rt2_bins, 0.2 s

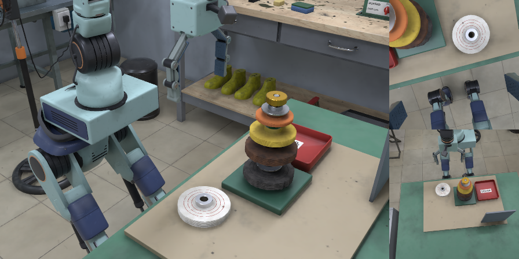R 444 -76 249, 0 -1 -100, 0 -100 1, 138. Base. Camera 922 -691 630, -53 67 -53, 78 62 0

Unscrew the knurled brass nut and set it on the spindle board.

0 139 158 147 129 128 129 0 128 128 128
